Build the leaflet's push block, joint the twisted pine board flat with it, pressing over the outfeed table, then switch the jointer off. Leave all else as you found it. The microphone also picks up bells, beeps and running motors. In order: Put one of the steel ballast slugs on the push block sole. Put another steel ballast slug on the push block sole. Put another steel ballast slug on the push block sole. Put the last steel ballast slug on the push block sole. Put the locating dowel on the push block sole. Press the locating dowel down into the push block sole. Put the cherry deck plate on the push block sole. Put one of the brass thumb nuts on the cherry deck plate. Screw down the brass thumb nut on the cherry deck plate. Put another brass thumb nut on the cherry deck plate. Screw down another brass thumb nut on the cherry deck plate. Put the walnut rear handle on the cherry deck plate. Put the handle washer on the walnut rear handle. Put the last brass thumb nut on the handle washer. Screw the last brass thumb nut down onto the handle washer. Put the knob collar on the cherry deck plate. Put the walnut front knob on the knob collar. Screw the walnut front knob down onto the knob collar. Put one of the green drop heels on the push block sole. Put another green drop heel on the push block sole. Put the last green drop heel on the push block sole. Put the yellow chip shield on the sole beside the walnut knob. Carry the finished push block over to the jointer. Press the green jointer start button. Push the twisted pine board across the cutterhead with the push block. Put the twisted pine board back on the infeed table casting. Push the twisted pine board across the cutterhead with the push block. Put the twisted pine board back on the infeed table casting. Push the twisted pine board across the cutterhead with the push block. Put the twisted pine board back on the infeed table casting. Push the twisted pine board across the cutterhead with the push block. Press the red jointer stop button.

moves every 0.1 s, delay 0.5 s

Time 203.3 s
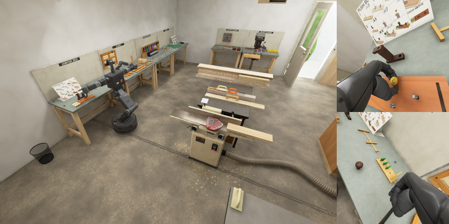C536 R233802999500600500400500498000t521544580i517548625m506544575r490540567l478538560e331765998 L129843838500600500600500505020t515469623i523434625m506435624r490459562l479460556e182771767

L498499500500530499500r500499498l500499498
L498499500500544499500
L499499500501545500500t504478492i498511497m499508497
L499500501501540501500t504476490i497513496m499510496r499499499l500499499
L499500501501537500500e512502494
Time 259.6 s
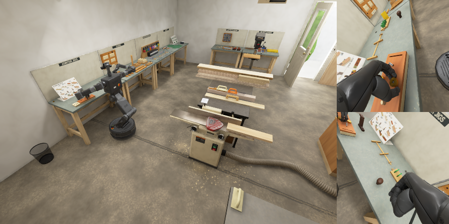C536 R231803975500600500400500497000t521544580i517548625m506544575r490540567l478538560e329764958 L142843830500600499511499401028t516475624i524432625m506431625r490459562l479461556e170777737

L498499500500448500500m501500500e486530524
L498499500500453501500m500499500
L499500500500472501500t500497501
Li500499500
L499500499t500497500
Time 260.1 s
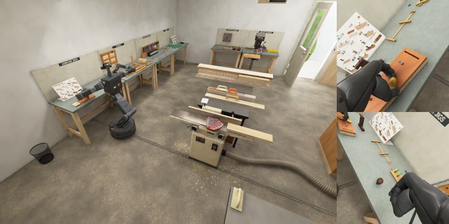C536 R231803975500600500400500497000t521544580i517548625m506544575r490540567l478538560e329764958 L142843830500600500571500429028t516475624i523431625m506431625r490459565l478461559e172781735

Li500501500m500502500r500500499
L499500499500503500500t501492497i500505499m500504498r500500497l501500498
L499500500500521499500t501489496i499507498m500506498
L499501500500542499500t501489497i499506499r500500497l501499497
L499500499500550500500t500487496i499506499m500505499r500500497l501500497e515470475
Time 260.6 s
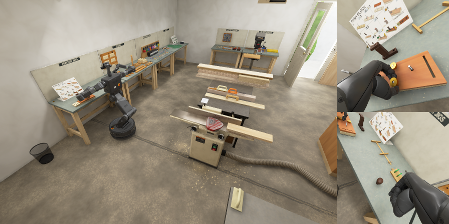C536 R231803975500600500400500497000t521544580i517548625m506544575r490540567l478538560e329764958 L142843831499600500596501473024t515471625i524434625m506431625r490459566l478461560e167791744

L499499499501548500500t500484495i499507498m500506498r500500497e509469482
L499500499501544500500t501482494i499509497m500507498r500500497l500500498e502473493
L498500500501541500500t501480493i499510497m500509497r500500497l500500498
L498499500501538500500t502477491i498511496m500510496l500500498
L498499500501537500500t502476490m500510496r500499497l500499498
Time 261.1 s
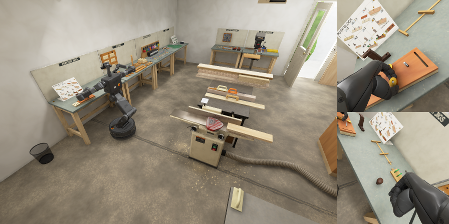C536 R231803975500600500400500497000t521544580i517548625m506544575r490540567l478538560e329764958 L142843830500600499581499441019t516469624i523436625m506434624r490459563l479461557e170787739

L498499501500540500500t501474490i498512496m499511496l500499498
L498499501500543500500t501475490
L499499502500546500500
L499499502500551499500t500475490m500511496r500499499l500499499
L499499502500557499500e473509539
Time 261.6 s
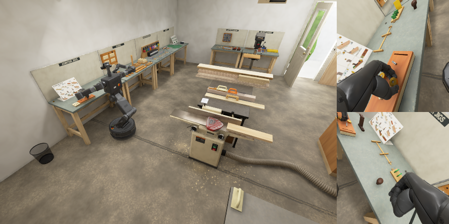C536 R231803975500600500400500497000t521544580i517548625m506544575r490540567l478538560e329764958 L142843830500600500522500402018t516468623i523436625m506434624r490460559l479461554e171777735

L500499502500560499500
L500499502500560500500r499499499
L501499502500560500500e477503549
L501499502500560500500t499483495i499508498m500507498r500499500
L502499502499560500500t500496499i500502500m500502500r501500500
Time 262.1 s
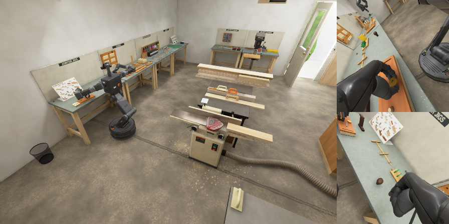C536 R231802975500600500400500497000t521544580i517548625m506544575r490540567l478538560e329764958 L142843830499600500454500411018t517468624i523436625m505435624r490459557l478459552e164780744

L502499502499546500500t500501500i500499500m500499500e488491534
L502500501499506500500i500498500m500498500r500501500e496489507
L501500500499466500500t498501500i500498500m500497500
L501500498499445500500i500498500
L501500498500442499500m500499500
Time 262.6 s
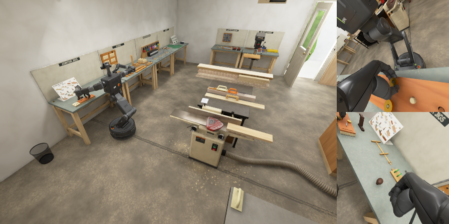C536 R231803975500600500400500497000t521544580i517548625m506544575r490540567l478538560e329764958 L141843830500600502400500503018t517469624i524437625m506435624r490457556l478459551e153782767

L500499498500441499500t500499499m500501500
L500499499500441500500i500501500e525495452
L501499499500441500500
L501499499501442500500t501498499
L501500499501448500500
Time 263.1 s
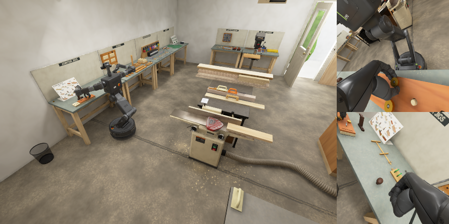C536 R231803975500600499400500497000t521544580i517548625m506544575r490540567l478538560e329764958 L142843831500600500402500478025t516473625i524433625m506432625r490458556l478459551e152781766

L501500499500454501500
L501500500500459500500
L500499501500461500500
L500500500500463500500
L500500500500464500500
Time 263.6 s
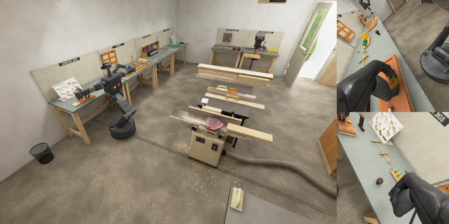C536 R231803975500600500400500497000t521544580i517548625m506544575r490540567l478538560e329764958 L141843830500600500458500409025t516473624i524434625m506433625r490458556l478459551e164779744

L500500501500461500500t500499501e502512500
L499499501500459500500t500500501e500521503
L498499500500454500500t498500501i500504500m501499500r500502510l501502509e496529509
L498499500500448501500t498497500
L498499500501460501500i500499500
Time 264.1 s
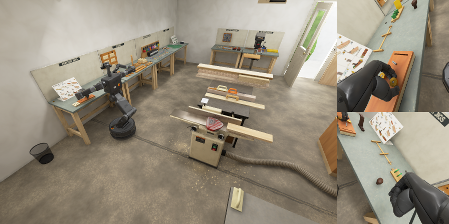C536 R231803975500600500400500497000t521544580i517548625m506544575r490540567l478538560e329764958 L142843830500600499534500406024t516472623i524434625m506433625r490458556l478459551e171776735

L498500499500500501500t500496500l500500502
L498501498499535500500t502492498i499505499m500504499r500499500l500500499e511479481
L499500498500548500500t502483495i498511498m499508498r500500497l500500497e511469481
L499499499501546499500t502475491i498515496m499512496e506471487
L498499499501543500500t501475490i498514495m499512495r500500497l501500497
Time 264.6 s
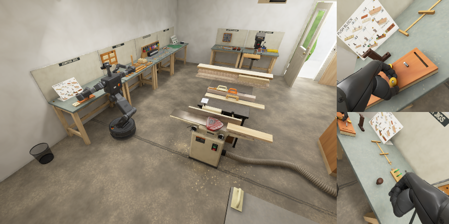C536 R231803975500600500400500497000t521544580i517548625m506544575r490540567l478538560e329764958 L142843831500600500590500456023t515471624i524436625m507431625r490460565l479461559e170787739

L497499500501540500500t500475490i498515495m500513495r500500497
L497499500501538500500l501499498e495493504
L497499500501538500500r500500497l500500498
L497499500501541500500r500500497l500500498
L497499501501544500500
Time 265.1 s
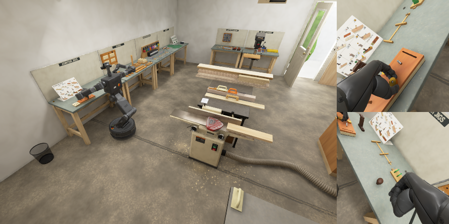C536 R231803975500600500400500497000t521544580i517548625m506544575r490540567l478538560e329764958 L142843830500600499553499415018t517468624i524437625m506433625r490460563l479461557e172779735

L498499501501549500500t499475490r499499497l500499498
L498499502501554499500
L498499502501558499500e472508542
L499499502501560499500i498512496r500499499l500499499
L499499503501561500500
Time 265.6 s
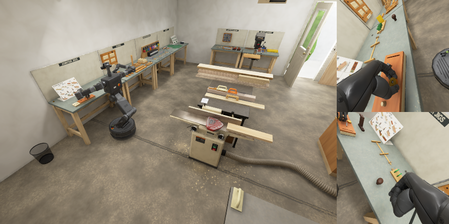C536 R231803975500600500400500497000t521544580i517548625m506544575r490540567l478538560e329764958 L142843830500600499488499401017t517468624i524438625m506434624r491460559l479460554e169777738

L500499503501560500500t499475490m500511496e478501549
L501499503500560500500t499488496i499506498m500505498
L501499503500560499500t499500500i499500500m500499500r500501500
L501498502500532499500t500501500i500499500
L501499502500488499500i500498500m500498500e501499495
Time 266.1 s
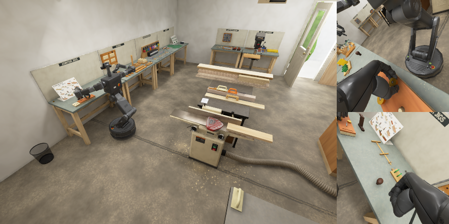C536 R231803975500600500400500497000t521544580i517548625m506544575r490540567l478538560e329764958 L142843829500600500412500452017t516468624i524439625m506434624r490459557l478459552e158781755

L501499500501454500500t499500499i500498499m500497500
L501499499501442500500t499501499i500497499m500496500l500501501
L500499498501440500500t500501499i499497500m500498500e519498453
L500499499500441500500i500498500m500501500
L500499499501440500500m500503500
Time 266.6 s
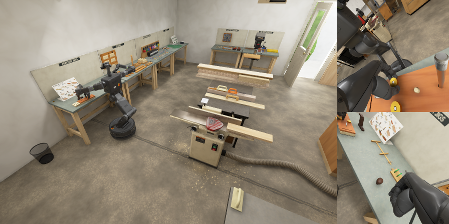C536 R231803975500600499400500497000t521544580i517548625m506544575r490540567l478538560e329764958 L141843830500600500404500528022t517472625i525437625m506434624r490460557l478459551e150782774

L500499500501440500500t500501500i500499500m500502500r500500503l501500502
L499499500501445500500e526489462
L499499500501451500500r500500502
L499499500501456501500m500499501r500500502l500500502
L500500500501459500500t499501501
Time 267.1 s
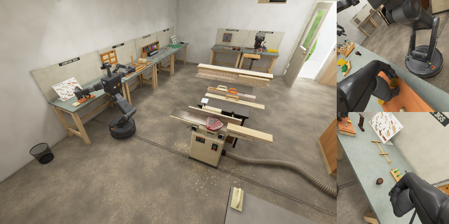C536 R231803975500600500400500497000t521544580i517548625m506544575r490540567l478538560e329764958 L142843830500600499424499435027t516474624i524433625m506431624r490460557l478460552e157781755

L500499500501461500500r500500502
L501500500500464500500i500499500r500500502l500500502
L500500500500463500500r500500502e505508496
L499500501500460500500r500500502e502518501
L498500500500457500500t500498500m500501500r500500504l501501503e499525506
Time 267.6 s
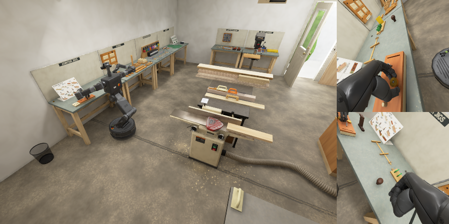C536 R231803975500600500400500497000t521544580i517548625m506544575r490540567l478538560e329764958 L142843830499600500501500400028t516475624i524432625m506432625r490460560l478460555e169777738

L498499500500453500500t500494500i500504501
L498499500500447500500m500501500
L498499501500458501500t500495500i500505500
L498499500500478501500t500498500i499502500
Lt501492498i499505499m500504499r500500499l500500499
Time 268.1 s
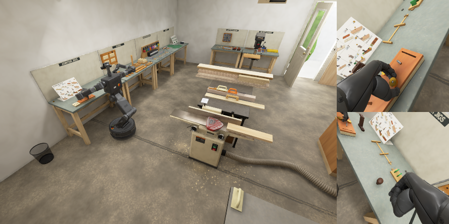C536 R231803975500600500400500497000t521544580i517548625m506544575r490540567l478538560e329764958 L142843830500600499563500422029t515476625i524431625m506431625r490460563l478460557e172780735

L499500499t502484494i498508497m500508497r500500497l500500497
Lt501486496i499507498m500506498
L499500499500507500500t501483494i499509497m499508497r500500497l501500497
L499500499500526500500t501482494i499510497m499508497r500500497l501499498
L499500499500544500500t502481494l501499498
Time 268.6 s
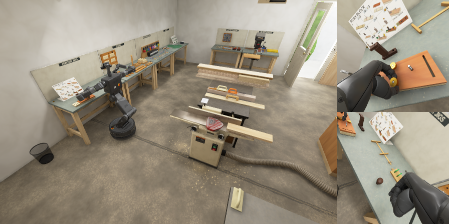C536 R231803975500600500400500497000t521544580i517548625m506544575r490540567l478538560e329764958 L142843830499600500596501473022t515471625i524435626m506432625r490460566l479461560e167791744

L499500499500549500500t502478492i498511496m500509496r500500497l500500498
L499500499500547499500t502475491i498512496m500511496r500500497l500500498e508475485
L499500500500544499500t502474490i498513496l500500498
L499500500501540500500r500499497l500499498
L499500500501537500500t501474490l500499498
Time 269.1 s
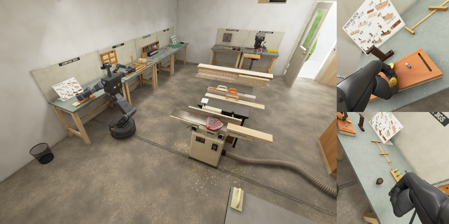C536 R231803975500600499400500497000t521544580i517548625m506544575r490540567l478538560e329764958 L142843830499600500588500453018t516469624i524437625m506434625r491460562l479460556e169789741

L499500500501536500500r499499498
L499500501501537500500t501477491i498511496m500510496r499499499l500499499e489500511
L499499501501537500500t501480493i498509497m500509497
L499499501500537500500t501477491i498511496m500510496r500498499
L499500501500537500500t502474490i497512496m500511496
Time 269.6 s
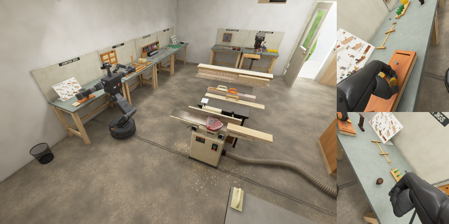C536 R231803975500600500400500497000t521544580i517548625m506544575r490540567l478538560e329764958 L142843830499600500531500405018t516469624i524437625m506435625r491460558l479459552e172779735

L499500501500537500500
L500499501500537500500
L500500502500537500500
L500500502499537500500e481504531
L500499502499536500500
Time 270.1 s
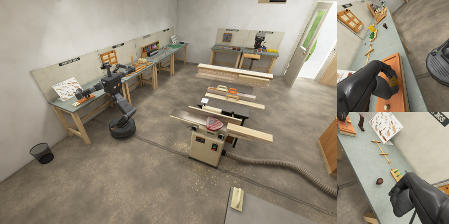C536 R231802975500600500400500497000t521544580i517548625m506544575r490540567l478538560e329764958 L142843830500600500469500405018t515469624i524437625m506435625r490458556l478458551e167780740

L501500501499537500500
L501500501500537500500
L501500501500537500500
L501500501499537500500t500473489e488498530
L501500501499537500500t500476490i499511496m499509496
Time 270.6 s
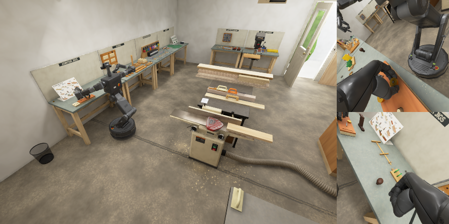C536 R231803975500600500400500497000t521544580i517548625m506544575r490540567l478538560e329764958 L141843830500600501419500441018t516469624i523437625m506435625r490457556l478458551e159784753

L502500501499536500500t500489497i499505499m500504499
L502500501499536501500t500501500i499500500m501500500e492491523
L502500501499510501500t500501500i499499500m500499500
L501500500499475500500t499501500i500498500m500498500e503494486
L500500499500449500500t498501500i500498500m500497500
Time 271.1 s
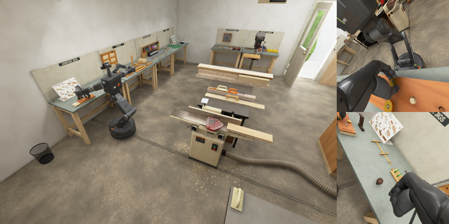C536 R231803975500600500400500497000t521544580i517548625m506544575r490540567l478538560e329764958 L141843830501600501400501501018t516469624i523437625m506435625r490457556l478458551e153785767

L500500498500441500500t499502500i500497500m500496500
L500500497500441500500m500498500
L500500497500441500500m500501500
L500500498500440500500t501500499m500501500
L500500499500441500500
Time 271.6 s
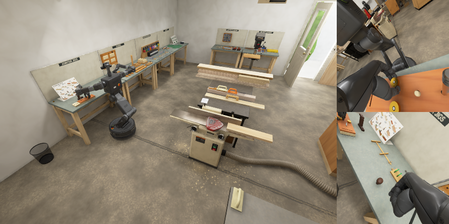C536 R231803975500600499400500497000t521544580i517548625m506544575r490540567l478538560e329764958 L142843831501600500400501510024t517473625i524434626m506434625r490457556l478458551e151782773

L500500499501445500500
L500500499501450501500t500501500r500501502l500501501e522487471
L501500499500455501500t499500501r500503503l500500503
L500500500500459500500i500499500m500499501r500502506l500501503
L500500500500462500500m500499500l500500503
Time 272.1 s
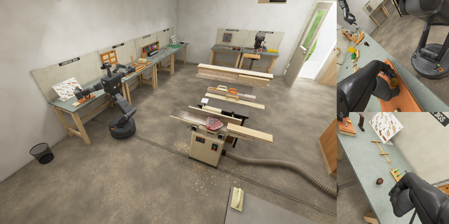C536 R231803975500600499400500497000t521544580i517548625m506544575r490540567l478538560e329764958 L142843830500600500440500420028t516475624i523432625m506433625r490457556l478458551e160782750

L500500500500462500500
L500500501501461500500l500500501e505511497
L499500501501459500500e503522501
L499500500500456500500t500496500i500502500m500502501r500500504l501502504e499530508
L498499500500450500500t500494499i500504500m500504500
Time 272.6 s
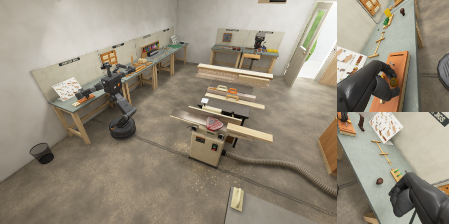C536 R231803975500600500400500497000t521544580i517548625m506544575r490540567l478538560e329764958 L142843830500600500517500401028t515475625i523432625m506432625r490460560l478459554e170777736

L497499500500447500500t500494500i500504500m500499500
L498499500500463501500t500495500i500499500m500499500
Lt501495498i500502499m500503499
L498500499499497500500t501485495i499507498m499510497r500500497l500500498
Lt503475490i498513496m499514495
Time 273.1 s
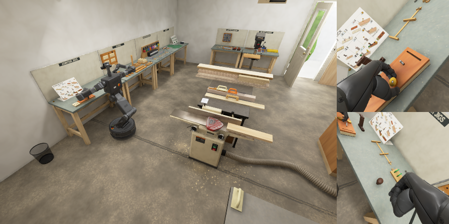C536 R231802975500600500400500497000t521544580i517548625m506544575r490540567l478538560e329764958 L142843830500600500577500436026t515473625i523432625m507431626r490460564l479460557e172784736

Lt502481494i499509498m499509497r500500497l501500497
L499500499500507500500t502479493m500509497r500500497
L499500499500521500500t502477491i499510497m500510496r500500497l501499498
L499500499500532500500t502474489i498511496m500511495r500500497l500500498
L499499499500536500500r500500497l500500498
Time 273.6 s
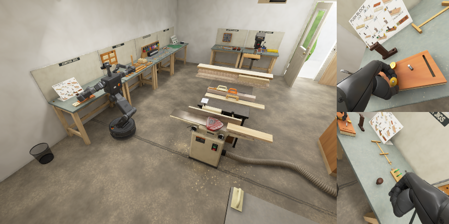C536 R231803975500600500400500497000t521544580i517548625m506544575r490540567l478538560e329764958 L142843830499600500596501473020t515469624i524435625m506434625r490460565l479461558e168793744

L499500500500537500500t501475490l500500498
L499500500500537499500r500499497l500499498
L499500500501537499500
L499500500501537500500t500483494i499508498m500508497l500499498
L499499500501536500500r499499499
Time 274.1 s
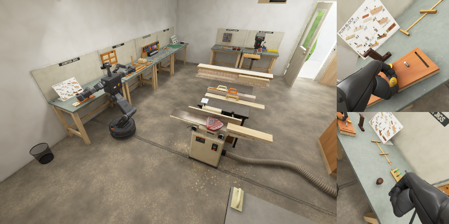C536 R231803975500600500400500497000t521544580i517548625m506544575r490540567l478538560e329764958 L142843830499600500587500451018t516469624i524436625m506435625r490460561l479460555e171789739

L499499501500537500500m500507498l500499499
L499499501500537500500t498483495r499499499
L499499501500538500500t497482494m500508498r500498499
L500499501501533500500t497479492i499511497m500508497
L499500500500500500500t496476490i499512496m500509496
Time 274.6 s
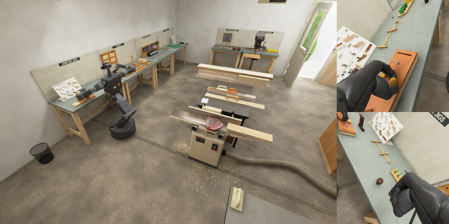C536 R231803975500600500400500497000t521544580i517548625m506544575r490540567l478538560e329764958 L142843830500600500535500406019t516469624i523436625m506435624r490459557l479459552e174783734

hold
Lt493476491
Lt495477491m500510496
hold
Lt496478491
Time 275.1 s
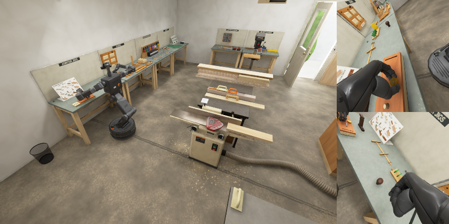C536 R231803975500600500400500497000t521544580i517548625m506544575r490540567l478538560e329764958 L142843830500600501480501402018t520469624i523435625m506436625r490457556l478459551e169785739

Lt497489497i499505499m500505499
Lt499500500i500499500m500499500
Lt500501500
Lt500501500i500498500m500498500
Lt499502500i500498500m500498500
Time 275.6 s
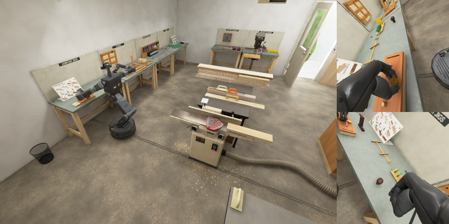C536 R231803975500600500400500497000t521544580i517548625m506544575r490540567l478538560e329764958 L142843830500600500492500400018t518468624i524436625m506435625r490457556l478459551e170784738

Lt499503500i500497500m500497500
Lt498508500i500495500m500495500r500500503l501502502
Lt497507500i500496500r500502506l500502505
Lt498504500r500501504l501502505
Lr500502505l500501503
Lt499500500r500501504l500500502
L500499500r500502503l500500502
Lr500500502
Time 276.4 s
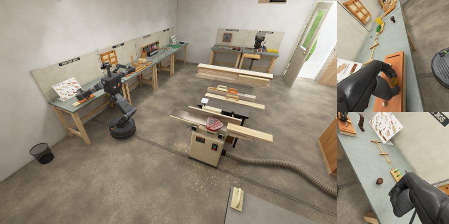C536 R231803975500600500400500497000t521544580i517548625m506544575r490540567l478538560e329764958 L141843830500600500492500400029t518474624i524431625m506431625r490457556l478459551e170784738

Lr500500502l501500502
L499498500
L499495500
L500489500l500500501
L500482499
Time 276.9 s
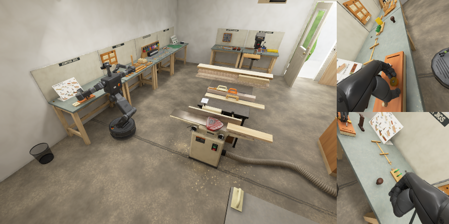C536 R231803975500600500400500497000t521544580i517548625m506544575r490540567l478538560e329764958 L142843830500600500492500400035t515478624i524428625m506428625r490460564l478461557e170784738

L499478499
L499479500t500501500i499499500m500499500
L497485501500498500500t500504500i499496500m500496500
L492491502500494500500i500496500
L485494503500489500500
L478493504500485500500
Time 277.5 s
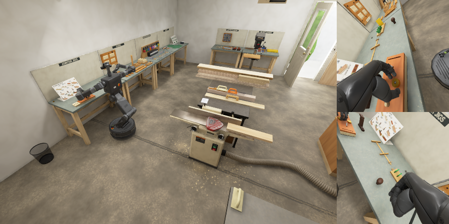C536 R231803975500600500400500497000t521544580i517548625m506544575r490540567l478538560e329764958 L142839830500600500492500400035t515478624i524428625m506428625r490460566l479461559e170783737

L474491505500482500500
L473491506500481500500
L474492506500481500500
L475492505500482500500
L475492505500481500500
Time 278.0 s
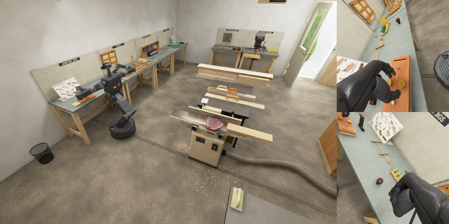C536 R231803975500600500400500497000t521544580i517548625m506544575r490540567l478538560e329764958 L140833831500600500497500400042t515482624i524425625m506424625r490460566l479461560e170782738

L474492505500481500500e491497510
L473491506500481500500
L474491505500481500500
L475492505500481500500
L475492505500481501500
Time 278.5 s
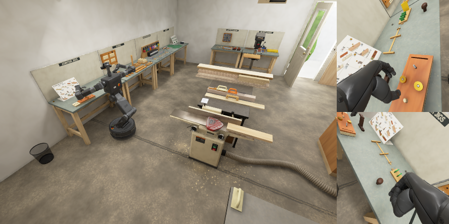C536 R231803975500600500400500497000t521544580i517548625m506544575r490540567l478538560e329764958 L126828834500600500531500405043t515482624i524424625m506424625r490460566l479461560e167782741

L475492506500481501500
L474491505500482501500
L474491505500482500500
L474491505500481500500
L478492505500483500500
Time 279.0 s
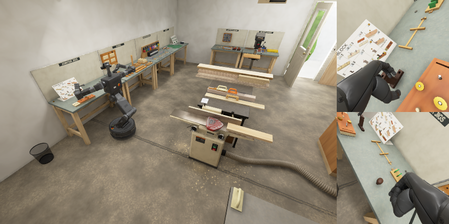C536 R231803975500600500400500497000t521544580i517548625m506544575r490540567l478538560e329764958 L113824837501600500561499421043t515482624i524424625m506424625r490460566l479461560e162781747

L483494504500487500500
L489497502500492500500
hold
L499499499
hold
